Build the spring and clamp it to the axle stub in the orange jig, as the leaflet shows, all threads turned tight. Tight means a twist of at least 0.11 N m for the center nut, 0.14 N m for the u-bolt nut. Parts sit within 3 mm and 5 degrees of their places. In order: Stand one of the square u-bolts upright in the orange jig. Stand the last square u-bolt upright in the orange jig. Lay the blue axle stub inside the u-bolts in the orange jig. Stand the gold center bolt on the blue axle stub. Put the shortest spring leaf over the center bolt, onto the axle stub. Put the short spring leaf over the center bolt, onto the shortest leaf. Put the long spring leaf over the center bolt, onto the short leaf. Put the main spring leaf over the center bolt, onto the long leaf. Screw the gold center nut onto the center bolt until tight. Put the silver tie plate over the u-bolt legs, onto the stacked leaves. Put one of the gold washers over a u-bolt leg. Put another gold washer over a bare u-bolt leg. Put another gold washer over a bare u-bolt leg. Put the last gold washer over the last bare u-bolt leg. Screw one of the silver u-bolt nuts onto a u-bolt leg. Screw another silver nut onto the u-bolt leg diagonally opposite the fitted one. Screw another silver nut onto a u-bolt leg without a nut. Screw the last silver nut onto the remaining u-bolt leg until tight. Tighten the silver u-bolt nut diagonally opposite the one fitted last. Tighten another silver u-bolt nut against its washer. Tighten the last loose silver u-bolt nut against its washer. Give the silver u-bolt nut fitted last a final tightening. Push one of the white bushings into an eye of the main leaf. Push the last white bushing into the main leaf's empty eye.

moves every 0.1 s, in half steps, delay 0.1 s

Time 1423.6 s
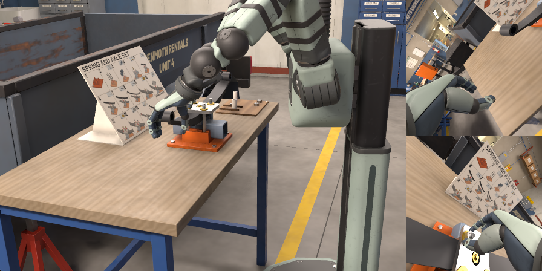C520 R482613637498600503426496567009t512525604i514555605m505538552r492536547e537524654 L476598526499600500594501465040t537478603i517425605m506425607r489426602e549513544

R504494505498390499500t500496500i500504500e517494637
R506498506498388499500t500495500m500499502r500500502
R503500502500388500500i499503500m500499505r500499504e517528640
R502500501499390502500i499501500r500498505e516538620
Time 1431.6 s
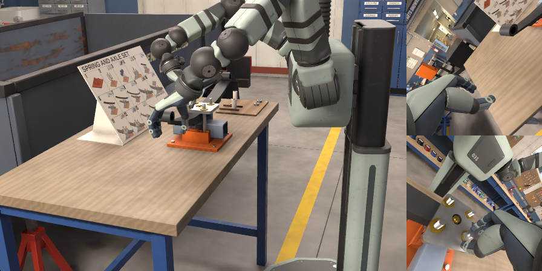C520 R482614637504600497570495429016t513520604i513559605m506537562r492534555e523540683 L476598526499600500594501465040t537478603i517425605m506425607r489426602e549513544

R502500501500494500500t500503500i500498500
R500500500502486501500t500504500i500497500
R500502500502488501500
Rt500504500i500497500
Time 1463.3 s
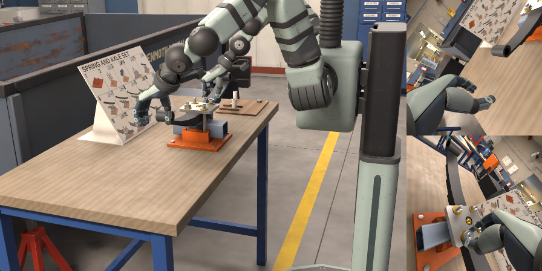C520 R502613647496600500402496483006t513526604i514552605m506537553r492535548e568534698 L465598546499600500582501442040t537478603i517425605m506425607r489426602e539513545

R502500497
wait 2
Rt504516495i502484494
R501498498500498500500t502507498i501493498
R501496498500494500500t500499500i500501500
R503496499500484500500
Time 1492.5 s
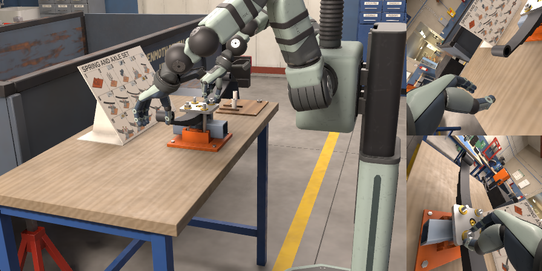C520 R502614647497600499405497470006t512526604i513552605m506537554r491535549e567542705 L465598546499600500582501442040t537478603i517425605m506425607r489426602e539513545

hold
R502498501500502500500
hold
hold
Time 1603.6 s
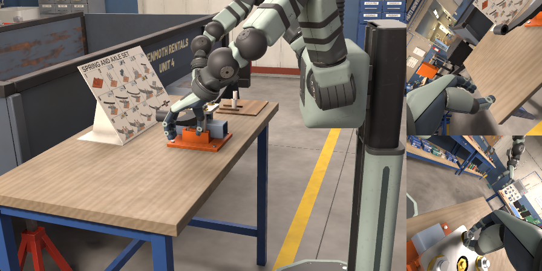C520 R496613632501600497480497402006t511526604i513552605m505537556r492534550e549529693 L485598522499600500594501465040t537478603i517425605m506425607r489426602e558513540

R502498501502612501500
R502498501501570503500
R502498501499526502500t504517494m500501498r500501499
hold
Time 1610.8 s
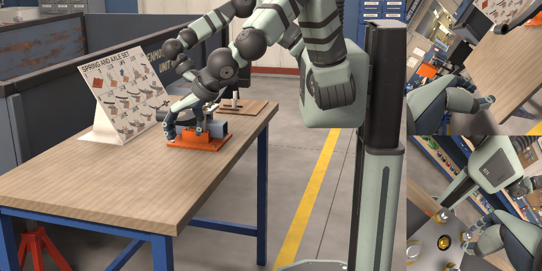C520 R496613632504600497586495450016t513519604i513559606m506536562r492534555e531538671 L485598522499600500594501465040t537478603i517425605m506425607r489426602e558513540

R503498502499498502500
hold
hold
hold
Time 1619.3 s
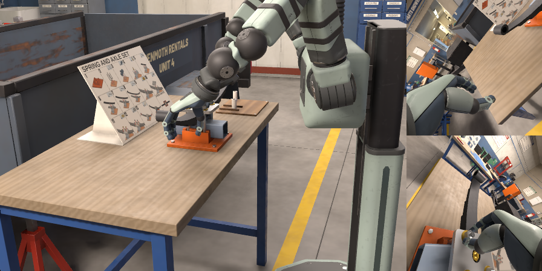C520 R496614632498600498418497443006t513527604i513553605m505538552r492536547e555522688 L485598522499600500594501465040t537478603i517425605m506425607r489426602e558513540

R501496498500498500500t501505499i501496499
R501494498500494500500t500499500i500501500
R503492499500484500500
R502490501500450500500i500501500
R502492501500414500500t500500499i500501500
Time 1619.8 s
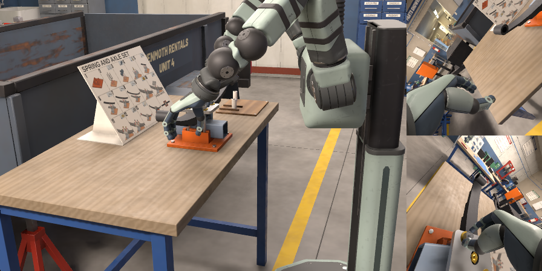C520 R496613632498600498424498435009t513525605i513555605m505538552r492536547e555522689 L485598522499600500594501465040t537478603i517425605m506425607r489426602e558513540

R500494504498396499500t500498500i500503500
R500498504498390499500t500494500i500504500m500499503r500499502
R501500503500390500500t500494500m500499505r500499504
R503500499500392500500t500496500r500499504
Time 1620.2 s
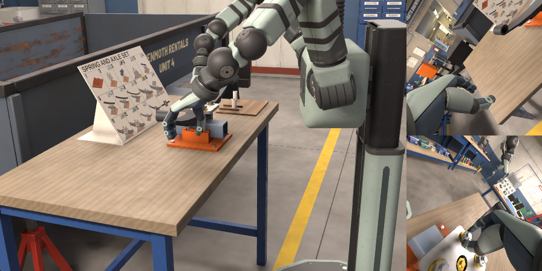C520 R496612632501600496490497401013t513522605i513558605m505537554r492536548e549530694 L485598523499600500594501465040t537478603i517425605m506425607r489426602e558513540

R506500499500392500500t500499500m500500505r500499505
R504502500500392500500m500500505r500499504
R503504502500392500500m500500505r500499504
R502506501500398500500m500500502
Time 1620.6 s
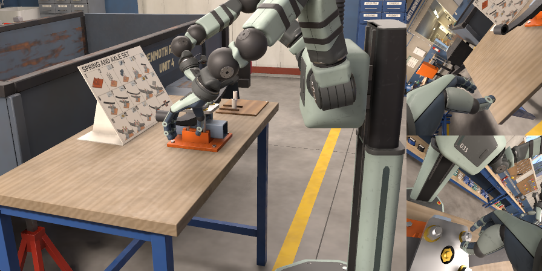C520 R495612632503600497564496423016t513519605i513559605m505536560r492534553e537535683 L485598522499600500594501465040t537478603i517425605m506425607r489426602e558513540

R504506500500430500500m500500502
R504502500500468500500
R505500503500490500500
hold
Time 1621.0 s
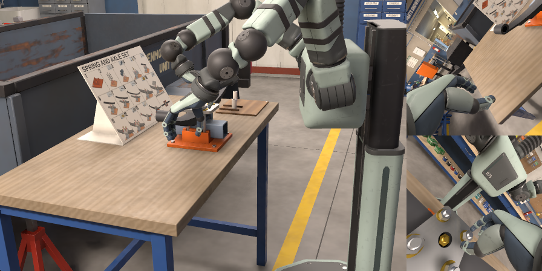C520 R495613632504600498590495456016t513519605i513559605m505536562r492534555e530539671 L485598522499600500594501465040t537478603i517425605m506425607r489426602e558513540

hold
hold
R503500502500490500500t500502500i500499500
R504500505500482500500t500506500i500496500
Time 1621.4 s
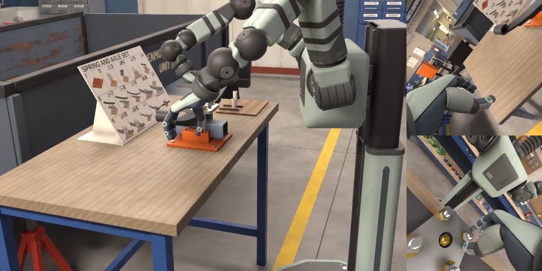C520 R496613632504600498590495458016t513519605i513559605m505536563r492534555e530539670 L485598522499600500594501465040t537478603i517425605m506425607r489426602e558513540

hold
R502500501502496501500t500505500i500496500
Rt500505500i500495500
R503500502500504500500t499500500
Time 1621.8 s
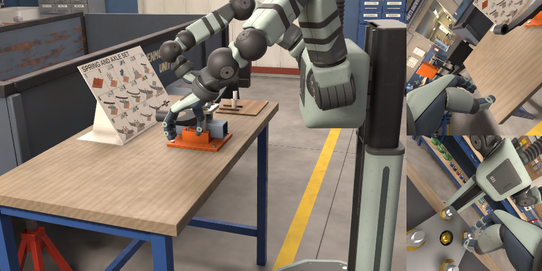C520 R496614632504600499594496465009t513524605i513555605m505536563r492534555e530539668 L485598522499600500594501465040t537478603i517425605m506425607r489426602e558513540

R503500502500512500500t500501500i500499500
R503500502500524500500t501508498i501494498m500500499
R503500502500558500500t502516495i502488496m500500497r500500498
R503498502500592500500t502520493i502483494
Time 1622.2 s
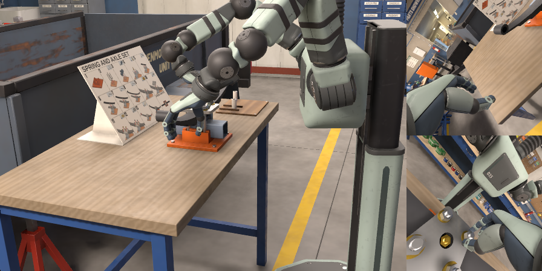C520 R496614632504600499588496452007t512525605i513553605m505536562r492534555e530539670 L485598522499600500594501465040t537478603i517425605m506425607r489426602e558513540

R503498502499610502500i502484494m500500497r500500497e545480593
R503498502499614502500i503483493m500500497
R503498499500614500500t503519493r500500498
R501498498500612500500m500500497r500500498
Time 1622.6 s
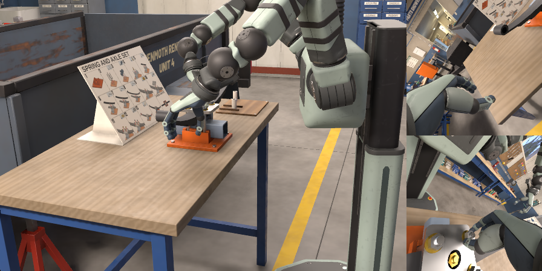C520 R496614632502600497527497404005t512527604i513553605m506537558r492534552e539534688 L485598522499600500594501465040t537478603i517425605m506425607r489426602e558513540

R501498498499612502500
R500498500501614503500i502483494m500500497r500500498
R500498500502614501500
R501498498500606500500m500500498r500500498
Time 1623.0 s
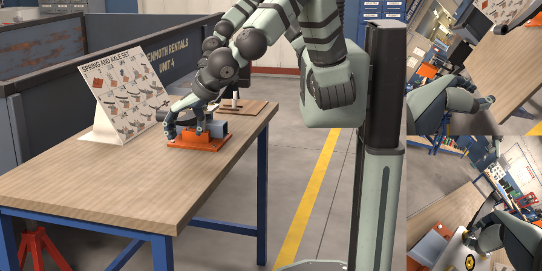C520 R496614632500600498447498415005t512527604i513553605m506537555r492534550e551528695 L485598522499600500594501465040t537478603i517425605m506425607r489426602e558513540

R501498498499568502500
R500498500
R499498502499504502500m500501499r500501499
hold
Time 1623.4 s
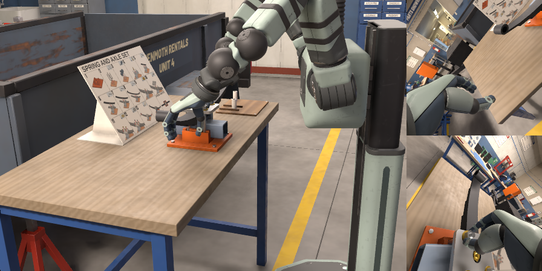C520 R496614632498600499418498443005t512527604i513553605m506537554r492534548e555522688 L485598522499600500594501465040t537478603i517425605m506425607r489426602e558513540

hold
R502496501500498500500t502514496i502486496
Rt501505499i501495499
R502494501500494500500t500499500i500501500
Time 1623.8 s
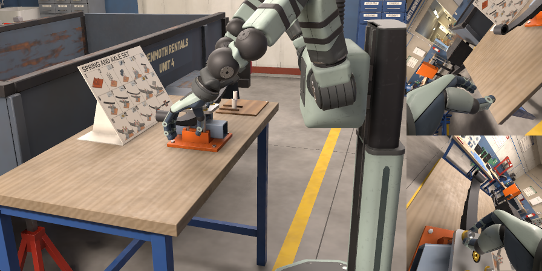C520 R496614632498600499418497443006t513527604i513553605m506538553r492535548e555522688 L485598522499600500594501465040t537478603i517425605m506425607r489426602e558513540

R502492501500484500500
R502490501500450500500i500501500
R503492502500414500500t500500499i500501500
R502496504500394500500t500498500i500503500
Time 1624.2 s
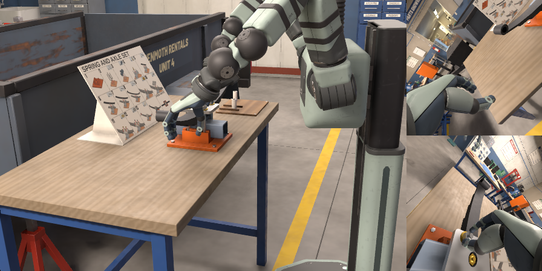C520 R496612632499600498436498424009t513525605i513555606m506537553r492535548e555524692 L485598522499600500594501465040t537478603i517425605m506425607r489426602e558513540

R501498503500390500500t500494500i500505500m500500502r500499502
R500500500500392500500m500499506r500499505
R503500499500392500500t500496500i500502500m500498506
R503500499501392498500m500499506r500500505
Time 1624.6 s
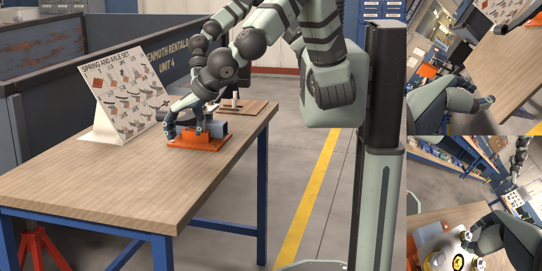C520 R495612632501600497509497400015t513520604i513559606m506537557r492534551e546531693 L485598522499600500594501465040t537478603i517425605m506425607r489426602e558513540

R504500500501392498500m499500504
R504504500499392497500r500500503
R504506500498398499500
R503506502500430500500
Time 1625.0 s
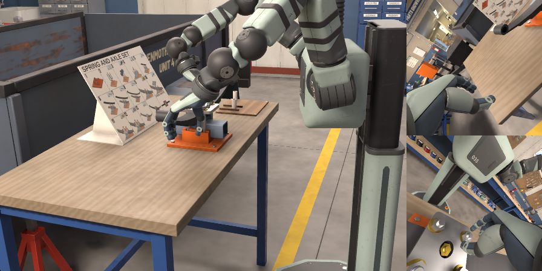C520 R496612632504600498571496429016t513519604i513560606m505536561r492534555e534537678 L485598522499600500594501465040t537478603i517425605m506425607r489426602e558513540

R503502502500466500500
R503500502500490500500
R503500502500498500500
hold
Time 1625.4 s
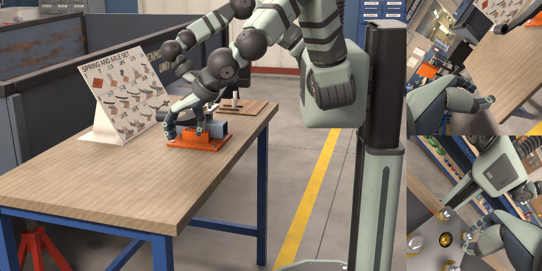C520 R496613632504600498590495457016t513519604i513560606m505536562r492534556e530539670 L485598522499600500594501465040t537478603i517425605m506425607r489426602e558513540

hold
R502498501
hold
hold
hold
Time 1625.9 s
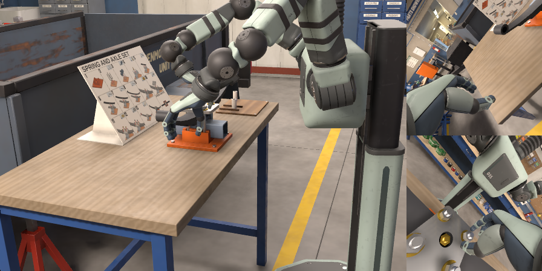C520 R496613632505600498590495457016t513519604i513560606m505536562r492534556e530539670 L485598522499600500594501465040t537478603i517425605m506425607r489426602e558513540

R502500504
R504500505
hold
hold
hold
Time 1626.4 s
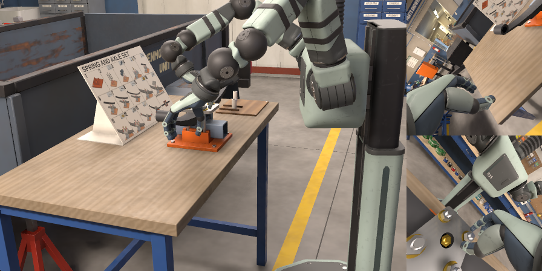C520 R496614632505600498590495457016t513519604i513560606m505536562r492534556e530539670 L485598522499600500594501465040t537478603i517425605m506425607r489426602e558513540

R502500501500496500500t500503500i500496500
R504500500500492500500t500505500i500494500
Ri500494500
Rt500504500i500494500
Rt500504500i501494500
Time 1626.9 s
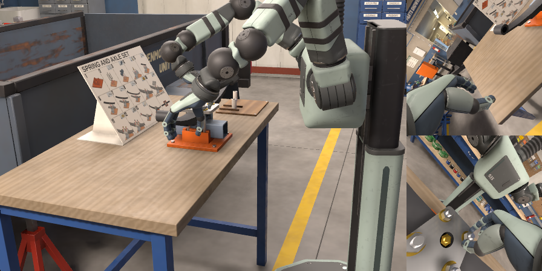C520 R496614632505600499592495460010t513523604i513555606m505536562r492534556e530539669 L485598522499600500594501465040t537478603i517425605m506425607r489426602e558513540

R502500501500502500500t500499500i501493500
R502500501502510501500t500504499i500494498
R502500501499524502500t501511496i501488495m500500498r500500498
R502500501499558502500t502519494i503483493m501500497
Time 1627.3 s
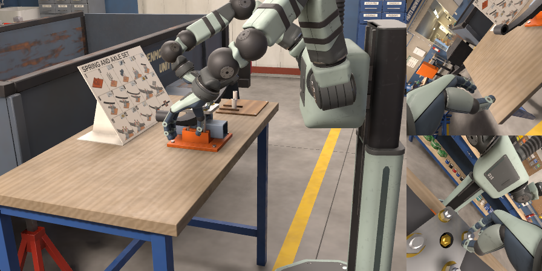C520 R496614632505600499591495459008t513523605i513552607m505536562r492534556e530539670 L485598522499600500594501465040t537478603i517425605m506425607r489426602e558513540

R501498503500590500500t502519494i503483493r500500497
R502498504500608500500t502519494m500500497e545482589
R503498502499612502500i502482493m500500497r500500498
R502498501499610502500r500500498
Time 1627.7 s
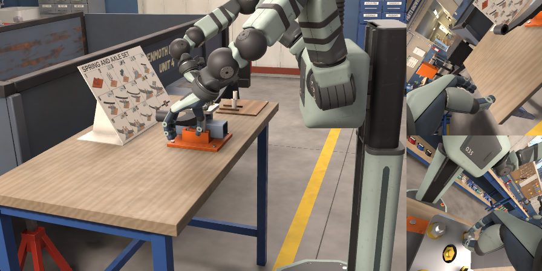C520 R496614632504600498561496421006t512525604i514551605m506536559r492534553e537535683 L485598522499600500594501465040t537478603i517425605m506425607r489426602e558513540

R502498501500610500500m500500497r500500498
R502498501500612500500
R502500501502612501500m500500498r500500498e546472513
R502500501501610503500
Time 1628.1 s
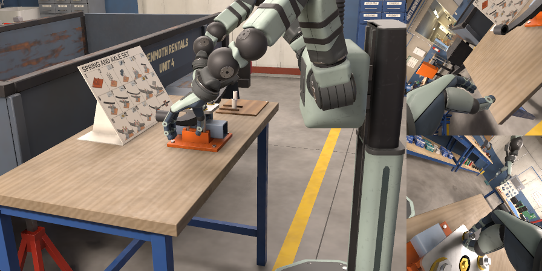C520 R496614632501600497484497401006t512525604i513551606m505537556r492534551e549530695 L485598522499600500594501465040t537478603i517425605m506425607r489426602e558513540

R502498501501602503500t504517494m500501498r500500498
R502498501499566502500
hold
R501498503500504500500r500501499
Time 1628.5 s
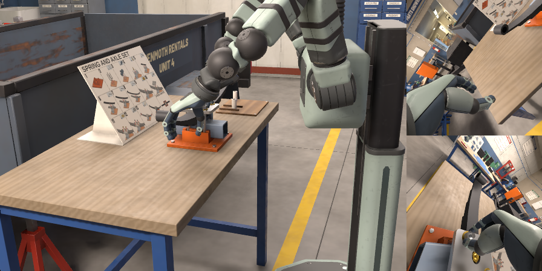C520 R496614632497600499419497441006t513526604i513552606m505537553r492534549e555523689 L485598522499600500594501465040t537478603i517425605m506425607r489426602e558513540

R501498503
hold
Rt501513496i503486495
Rt500504499i501495499
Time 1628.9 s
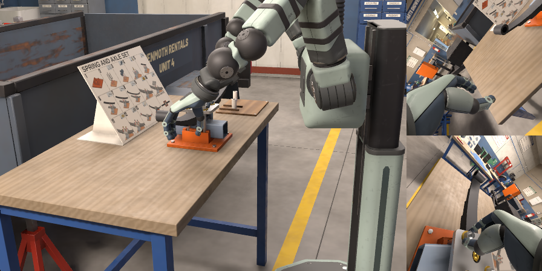C520 R496614632498600499418497443006t514526604i513551606m505538553r492535548e555523689 L485598522499600500594501465040t537478603i517425605m506425607r489426602e558513540

R502498501500498500500t500499500i500501500
R502496501500494500500
R502494501500484500500t500499500i499501500
R503492502500448500500
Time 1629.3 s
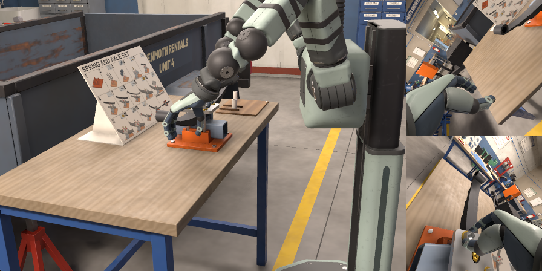C520 R496614632497600499419497441009t514524604i513553606m505538553r492535548e555523689 L485598522499600500594501465040t537478603i517425605m506425607r489426602e558513540

R503492502501412498500t500497500i499503500
R501494503500396500500t500495500i500507499m500500502r500499502
R501496503500392500500t499495500i500507499m500498504r500499505
R502498501500392500500t499497500i500504499m500499506
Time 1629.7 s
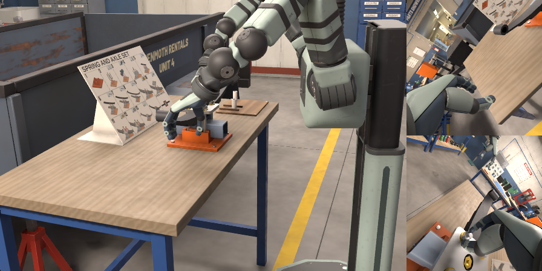C520 R496612632499600498461498408013t514521604i512556606m505538553r492535548e552528695 L485598522499600500594501465040t537478603i517425605m506425607r489426602e558513540

R503500499500390500500t499500500i500501500m500500505r500500505
R503502499500392500500i500499500m500500505
R503502499501392498500r500500503
R504504500501392498500i500499500m500500502
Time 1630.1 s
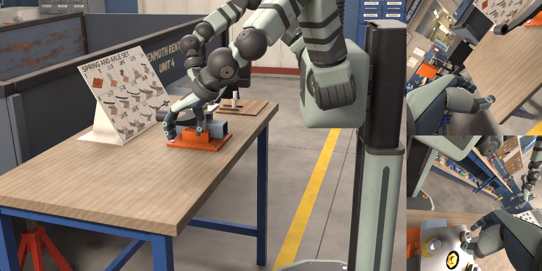C520 R496612632501600497538497408017t513519604i512560605m506537560r492534554e540534687 L485598522499600500594501465040t537478603i517425605m506425607r489426602e558513540

R504506500501398498500i500499500m500500501
R503504502501430498500
R503502502500466500500
R504500505500490500500
